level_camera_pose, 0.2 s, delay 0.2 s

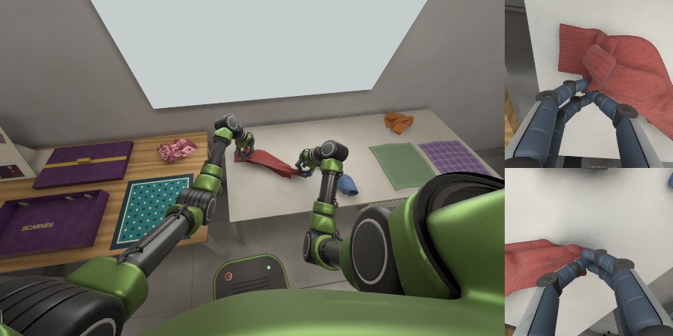R 250 736 447, 0 100 -1, 76 0 -65, 0, tips 0 -5 145, 12 -2 145, -12 3 147. L -36 722 540, -1 100 0, 99 1 15, 0, tips 0 3 146, 12 -9 148, -12 0 146. Base. Head -11 57. Camera 1589, 0 84 54, 100 0 0
R562684362500600499576500435000t500500500i500500500m500500500 L491681385499600500599501515000t500500500i500500500m500500500 B500500500 E500500

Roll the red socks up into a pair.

R559682368500600500576500435000t500524486i500483491m500479489 L487681389t500474483i500523488m500517490
